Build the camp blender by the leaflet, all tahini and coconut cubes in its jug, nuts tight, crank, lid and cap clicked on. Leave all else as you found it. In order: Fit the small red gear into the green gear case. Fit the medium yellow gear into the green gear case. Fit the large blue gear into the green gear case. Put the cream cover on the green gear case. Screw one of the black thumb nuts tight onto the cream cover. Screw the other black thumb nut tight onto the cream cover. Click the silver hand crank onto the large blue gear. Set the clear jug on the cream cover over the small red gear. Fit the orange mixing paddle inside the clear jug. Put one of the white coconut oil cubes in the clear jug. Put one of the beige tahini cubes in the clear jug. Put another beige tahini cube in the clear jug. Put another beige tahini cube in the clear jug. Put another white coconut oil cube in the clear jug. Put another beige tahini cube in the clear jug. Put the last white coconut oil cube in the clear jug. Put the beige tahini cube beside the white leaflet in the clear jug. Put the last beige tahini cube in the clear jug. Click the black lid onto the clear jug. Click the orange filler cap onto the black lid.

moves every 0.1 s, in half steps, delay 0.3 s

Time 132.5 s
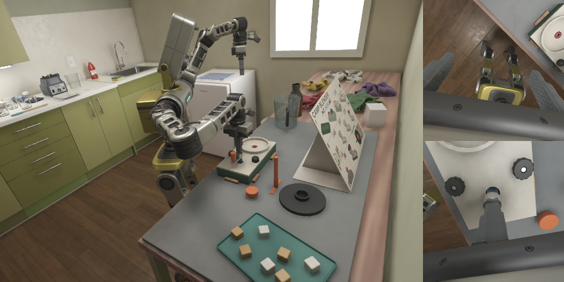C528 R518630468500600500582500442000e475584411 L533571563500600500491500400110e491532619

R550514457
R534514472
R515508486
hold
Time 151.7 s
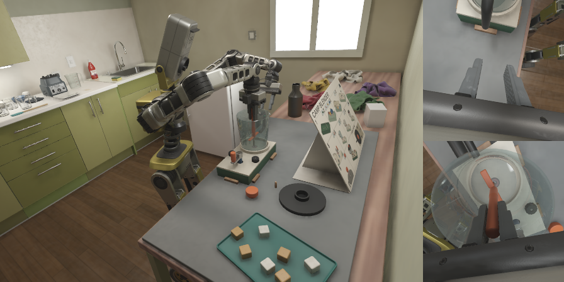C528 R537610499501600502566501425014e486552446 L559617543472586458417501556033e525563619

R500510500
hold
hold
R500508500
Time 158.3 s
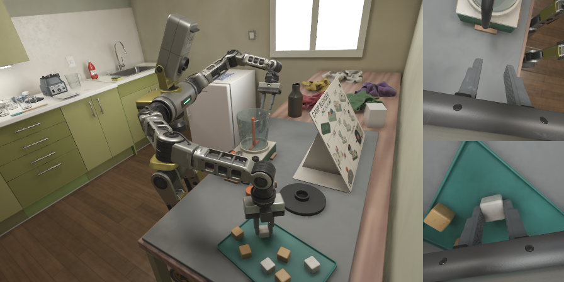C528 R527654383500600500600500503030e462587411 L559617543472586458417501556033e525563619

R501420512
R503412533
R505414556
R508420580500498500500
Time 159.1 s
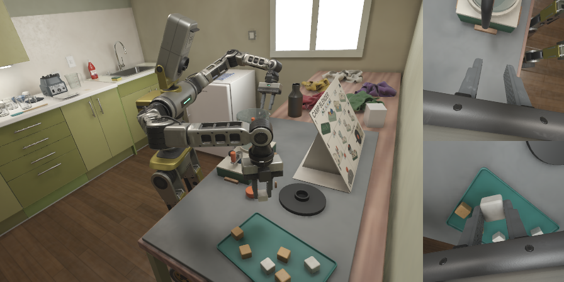C528 R529624400500600500600500504030e458573411 L559617543472586458417501556033e525563619

R509438611e520464523
R511440613503498500500e528464527
R511442613
R510444616
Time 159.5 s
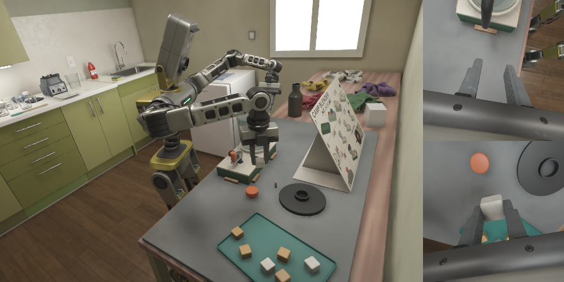C528 R531610424500600499600500505030e460565414 L559617543472586458417501556033e525563619

R510444616500498500500
R512444614
R510446616501498502500e540458560
R511454617501498502500e540460565
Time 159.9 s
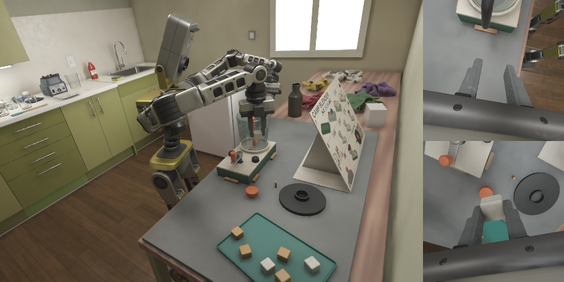C528 R533599446500600500600500506030e466559420 L559617543472586458417501556033e525563619

R511462617e539468568
R509484611502498499500e537480562
R508508600502498499500
R507542568
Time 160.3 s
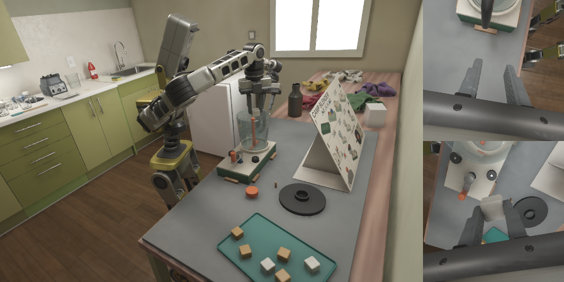C528 R535588471499600500600501508030e475551432 L559617543472586458417501556033e525563619

R504572538
R501596514
R501604502
R502604499e512536483
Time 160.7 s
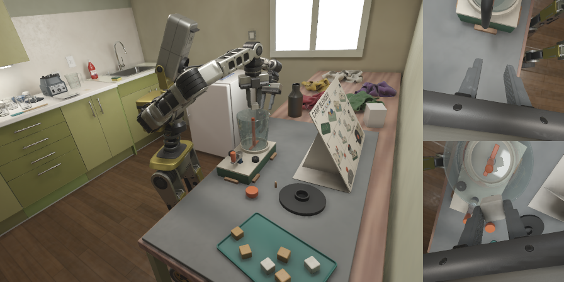C528 R537595490500600500600500509030e483550443 L559617543472586458417501556033e525563619

R500596500e512532489
R500572500
R500546500
R500522500
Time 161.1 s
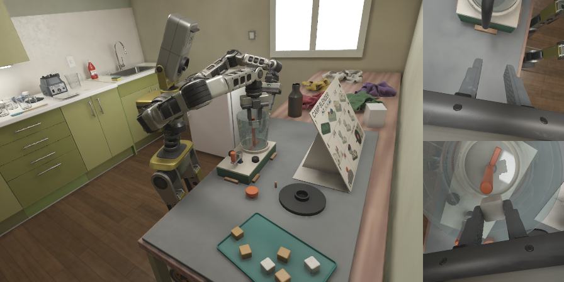C528 R537615490500600500600500509030e486557440 L559617543472586458417501556033e525563619

R500506500500500500510
hold
hold
hold
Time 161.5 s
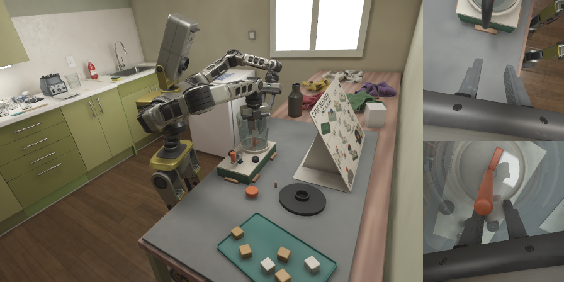C528 R537624491500600500600500509038e487561439 L559617543472586458417501556033e525563619

hold
hold
R500482500
R500460500
R500430500
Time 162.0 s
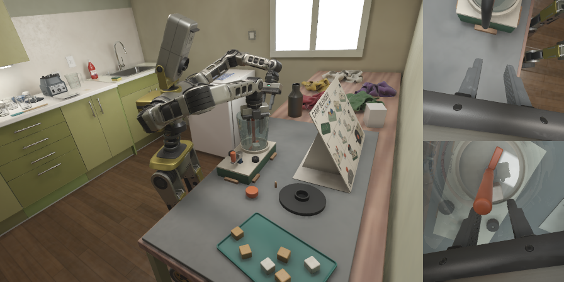C528 R537623490500600500600500509040e487561439 L559617543472586458417501556033e525563619

R499410498
R496402491500498500500
R492410476500496500500e476462501
R486440445500492500500 L500500500
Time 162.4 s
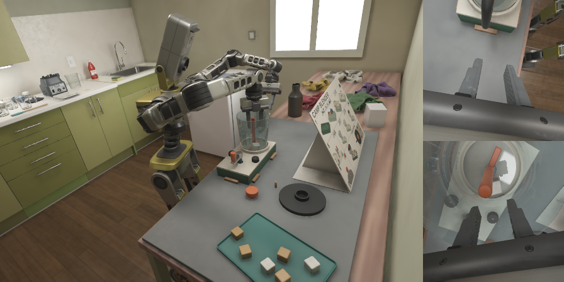C528 R537610490500600500600500509040e485556440 L559617543472586458417501556033e525563619

R476472415500488500510
R470506392500484500500
R467526381500482500500
R465540381498482501500
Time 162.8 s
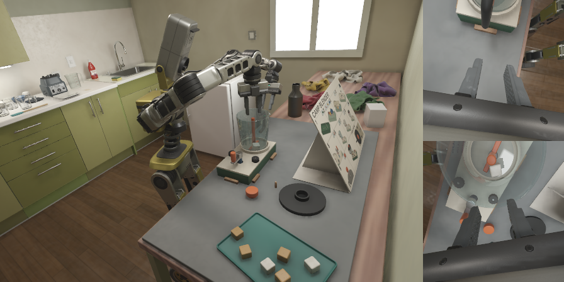C528 R534596479500600500599500514045e478552435 L559617543472586458417501556033e525563619

R466546383498482501500e436538436
R466548383498482501500e435538444
R466548383500482500500e435540451
R467550381500484500500e436542459
